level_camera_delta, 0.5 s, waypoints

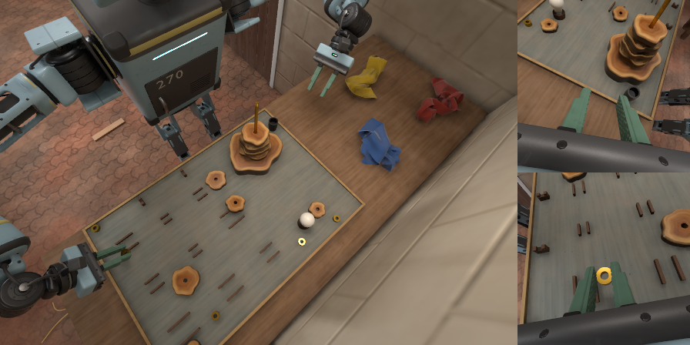R -342 705 69, 54 71 45, 65 -1 -76, 20. L 209 591 555, -40 70 -59, -83 0 56, 36. Base. Camera 794, 4 91 41, 100 -4 0

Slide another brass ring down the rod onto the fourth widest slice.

R626411626500500500481 L500500500 B500500500
